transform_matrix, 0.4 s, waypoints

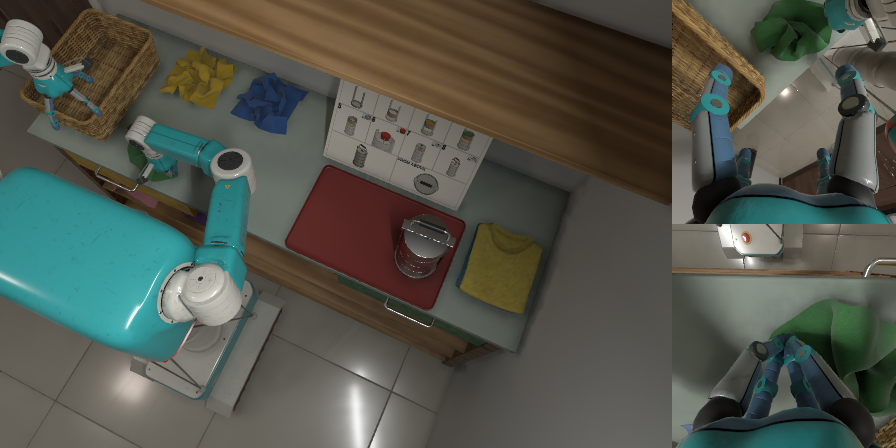R 352 121 17, 1 0 -100, 71 71 1, 0, tips 0 -6 126, 6 0 127, 0 6 128, -6 0 128. L 338 298 275, -1 0 -100, 0 -100 0, 126, tips 0 73 123, 73 0 123, 0 -73 123, -73 0 123. Base. Camera -44 -583 1330, 31 14 -94, 40 -92 0
right matrix: -0.705 0.709 0.014 0.352 0.709 0.705 -0.001 0.121 -0.010 0.009 -1.000 0.017; gripper: 0.000; thumb: 0.000 -0.006 0.126; index: 0.006 0.000 0.127; middle: 0.000 0.006 0.128; ring: -0.006 0.000 0.128
left matrix: 1.000 0.003 -0.005 0.338 0.003 -1.000 -0.004 0.298 -0.005 0.004 -1.000 0.275; gripper: 0.126; thumb: 0.000 0.073 0.123; index: 0.073 0.000 0.123; middle: 0.000 -0.073 0.123; ring: -0.073 0.000 0.123
base: 0.000 0.000 0.000

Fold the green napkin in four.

right matrix: -0.777 0.630 0.014 0.353 0.630 0.777 -0.002 0.121 -0.012 0.007 -1.000 0.020; thumb: 0.000 -0.016 0.123; index: 0.015 0.000 0.123; middle: 0.000 0.013 0.123; ring: -0.013 0.000 0.123
left matrix: 1.000 0.003 -0.007 0.339 0.003 -1.000 -0.004 0.298 -0.007 0.004 -1.000 0.275
